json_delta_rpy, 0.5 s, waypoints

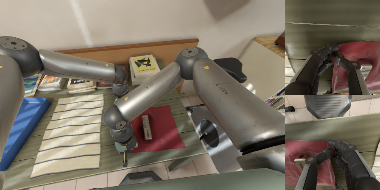R 315 38 40, 0 0 -100, -4 100 0, 0, tips 0 -6 144, 23 -3 144, 0 10 148, -23 -4 144. L 532 51 41, 1 1 -100, 3 -100 -1, 0, tips 0 7 144, 23 7 143, 0 -9 148, -23 2 144. Base. Camera 146 -21 663, 63 -6 -77, -10 -99 -1

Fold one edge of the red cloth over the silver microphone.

{"right": {"position": {"x": 0.2, "y": -46.9, "z": 45.0}, "rotation": {"roll": -1.5, "pitch": -0.3, "yaw": -0.3}, "thumb": {"thumb_x": 0.0, "thumb_y": 11.6, "thumb_z": -6.2}, "index": {"index_x": 0.0, "index_y": -0.4, "index_z": -0.2}, "middle": {"middle_x": 0.0, "middle_y": -12.7, "middle_z": -5.0}, "ring": {"ring_x": 0.0, "ring_y": -1.2, "ring_z": -0.3}}, "left": {"position": {"x": 1.9, "y": -49.6, "z": 46.8}, "rotation": {"roll": -1.2, "pitch": 0.1, "yaw": 0.0}, "thumb": {"thumb_x": 0.0, "thumb_y": -11.3, "thumb_z": -5.8}, "index": {"index_x": 0.0, "index_y": 0.4, "index_z": -0.2}, "middle": {"middle_x": 0.0, "middle_y": 12.3, "middle_z": -5.0}, "ring": {"ring_x": 0.0, "ring_y": 1.2, "ring_z": -0.5}}, "base": {"forward": 0.1, "left": 0.0, "turn_left": 0.0}}
